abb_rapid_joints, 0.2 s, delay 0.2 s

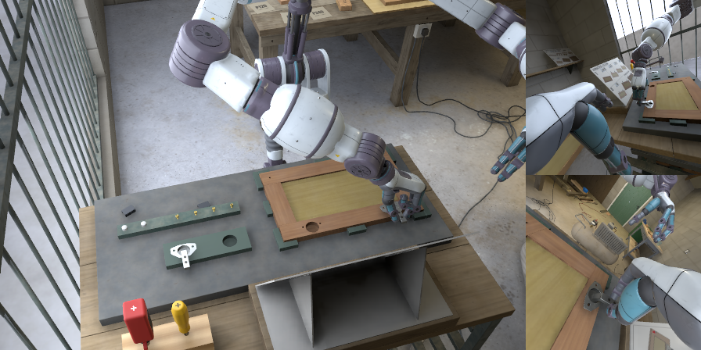R joints 101 28 -115 88 108 -26 -42, 721 42 79, 21 2 -98, 8 100 4, 0, tips 21 44 153, 24 74 155, 9 56 79. L joints 52 53 -33 83 111 -68 -43, 712 318 191, -4 -42 -91, -55 76 -33, 119, tips 21 14 152, 30 -130 154, 6 -130 154. Torso joints 555. Base. Camera 1407 -521 1078, -67 18 -72, 26 96 0
T_ROB_R: MoveAbsJ [100.8,28.2,-115.0,88.3,108.5,-26.2,-42.1], vmax, fine, tool0;
T_ROB_R: g_MoveTo 0.4;
T_ROB_R: Set_thumb [20.9,44.2,152.8];
T_ROB_R: Set_index [23.8,74.2,154.7];
T_ROB_R: Set_middle [8.8,55.8,78.6];
T_ROB_L: MoveAbsJ [52.5,53.1,-33.5,83.0,111.0,-67.9,-43.2], vmax, fine, tool0;
T_ROB_L: g_MoveTo 119.0;
T_ROB_L: Set_thumb [21.4,13.5,151.9];
T_ROB_L: Set_index [29.9,-129.6,153.6];
T_ROB_L: Set_middle [5.8,-130.1,154.5];
Set_torso [555.1];
Set_base [0.0,0.0,0.0];

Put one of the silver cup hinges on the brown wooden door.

T_ROB_R: MoveAbsJ [100.1,27.9,-114.6,87.3,109.3,-27.1,-41.7], vmax, fine, tool0;
T_ROB_R: g_MoveTo 0.0;
T_ROB_R: Set_thumb [24.7,64.3,145.8];
T_ROB_R: Set_index [27.0,53.5,146.9];
T_ROB_R: Set_middle [8.8,56.0,78.7];
T_ROB_L: Set_index [30.0,-129.6,153.6];
Set_base [0.0,-0.1,0.0];
